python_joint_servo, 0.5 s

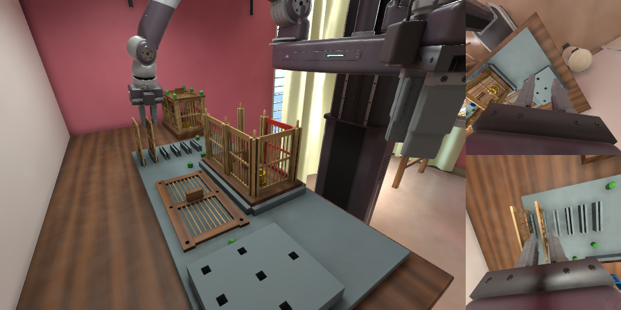R joints 10 58 17 70 -26 31 -77, 546 -323 937, 6 -24 -97, -100 -1 -6, 24. L joints 26 24 21 112 0 23 -72, 366 340 1045, 1 0 -100, 71 71 0, 34. Torso joints 848. Base. Camera 650 434 1137, -45 -79 -43, -86 51 -3
right.servo_j([0.169, 1.020, 0.302, 1.228, -0.462, 0.538, -1.348])
right.gripper.move(0.024)
left.servo_j([0.462, 0.413, 0.369, 1.957, 0.006, 0.395, -1.251])
left.gripper.move(0.034)
torso.move(0.848)
base.move(0.000, 0.000, 0.000)

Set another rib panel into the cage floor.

right.servo_j([0.168, 1.022, 0.300, 1.226, -0.462, 0.540, -1.349])
right.gripper.move(0.000)
